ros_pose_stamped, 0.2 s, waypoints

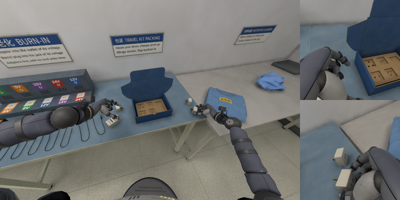R 585 -313 28, 35 74 -57, 92 -39 5, 23, tips 15 17 125, 15 68 126, 6 44 74, -10 40 66, -22 39 59. L 455 185 169, 19 -64 -75, -96 -28 0, 51, tips 15 -2 124, 15 -91 126, 6 -44 74, -10 -40 66, -21 -39 60. Head 1 46. Camera 131 2 587, 70 2 -72, 3 -100 0
right_pose: {position: {x: 0.5845, y: -0.3133, z: 0.0276}, orientation: {x: -0.733, y: -0.500, z: -0.397, w: 0.235}}
right_gripper: {position: 0.0235}
right_thumb: {thumb_x: 0.0151, thumb_y: 0.0174, thumb_z: 0.1247}
right_index: {index_x: 0.0152, index_y: 0.0681, index_z: 0.1257}
right_middle: {middle_x: 0.0063, middle_y: 0.0437, middle_z: 0.0737}
right_ring: {ring_x: -0.0097, ring_y: 0.0401, ring_z: 0.0655}
right_little: {little_x: -0.0215, little_y: 0.0392, little_z: 0.0592}
left_pose: {position: {x: 0.4546, y: 0.1854, z: 0.1688}, orientation: {x: 0.747, y: -0.560, z: 0.285, w: 0.214}}
left_gripper: {position: 0.0505}
left_thumb: {thumb_x: 0.0149, thumb_y: -0.0020, thumb_z: 0.1241}
left_index: {index_x: 0.0154, index_y: -0.0913, index_z: 0.1258}
left_middle: {middle_x: 0.0060, middle_y: -0.0438, middle_z: 0.0745}
left_ring: {ring_x: -0.0098, ring_y: -0.0403, ring_z: 0.0659}
left_little: {little_x: -0.0213, little_y: -0.0391, little_z: 0.0600}
head: {pan: 0.025, tilt: 0.801}

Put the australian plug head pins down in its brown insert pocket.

right_pose: {position: {x: 0.5839, y: -0.2935, z: 0.0676}, orientation: {x: -0.677, y: -0.592, z: -0.385, w: 0.207}}
right_gripper: {position: 0.0078}
right_thumb: {thumb_x: 0.0168, thumb_y: 0.0380, thumb_z: 0.1204}
right_index: {index_x: 0.0180, index_y: 0.0494, index_z: 0.1203}
right_middle: {middle_x: 0.0064, middle_y: 0.0438, middle_z: 0.0686}
right_ring: {ring_x: -0.0096, ring_y: 0.0400, ring_z: 0.0604}
right_little: {little_x: -0.0204, little_y: 0.0402, little_z: 0.0555}
left_pose: {position: {x: 0.4543, y: 0.1853, z: 0.1690}, orientation: {x: 0.747, y: -0.560, z: 0.285, w: 0.214}}
left_gripper: {position: 0.0502}
left_thumb: {thumb_x: 0.0144, thumb_y: -0.0025, thumb_z: 0.1249}
left_index: {index_x: 0.0155, index_y: -0.0916, index_z: 0.1258}
left_middle: {middle_x: 0.0060, middle_y: -0.0438, middle_z: 0.0748}
left_ring: {ring_x: -0.0095, ring_y: -0.0402, ring_z: 0.0659}
left_little: {little_x: -0.0210, little_y: -0.0387, little_z: 0.0598}
head: {pan: 0.020, tilt: 0.800}
